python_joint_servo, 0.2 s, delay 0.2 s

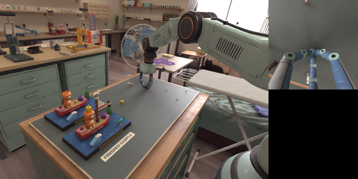R joints 31 66 45 2 65 -123, 580 -358 35, -1 0 -100, -2 100 0, 12, tips 0 -18 147, 12 7 146, -9 6 147. Torso joints 313. Base. Camera 136 399 433, 52 -73 -44, -80 -60 6
arm.servo_j([0.542, 1.155, 0.791, 0.039, 1.134, -2.145])
arm.gripper.move(0.012)
arm.move_thumb(0.000, -0.018, 0.147)
arm.move_index(0.012, 0.007, 0.146)
arm.move_middle(-0.009, 0.006, 0.147)
torso.move(0.313)
base.move(0.000, 0.000, 0.000)

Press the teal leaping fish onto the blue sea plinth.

arm.servo_j([0.542, 1.155, 0.792, 0.039, 1.133, -2.145])
arm.gripper.move(0.035)
arm.move_thumb(0.000, 0.018, 0.122)
arm.move_index(-0.026, -0.016, 0.110)
arm.move_middle(0.028, -0.016, 0.108)
